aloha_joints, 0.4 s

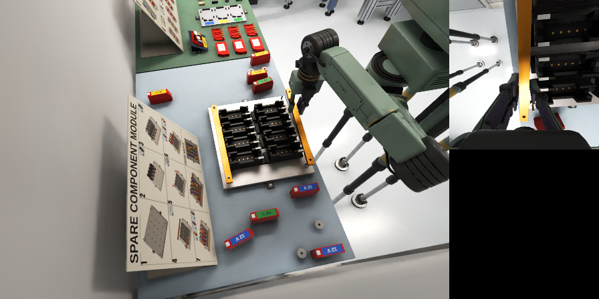R joints -72 108 56 140 52 96 20, 476 -28 940, 0 0 -100, 100 -9 0, 19. Torso joints 576. Base. Camera 805 451 1596, -8 -48 -87, -98 19 -2
[-1.256, 1.893, 0.979, 2.436, 0.916, 1.671, 0.348, 0.16, 0.576, 0.000, 0.000, 0.000]

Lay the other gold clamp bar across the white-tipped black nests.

[-1.256, 1.882, 1.009, 2.458, 0.946, 1.654, 0.343, 0.09, 0.576, 0.000, 0.000, 0.000]
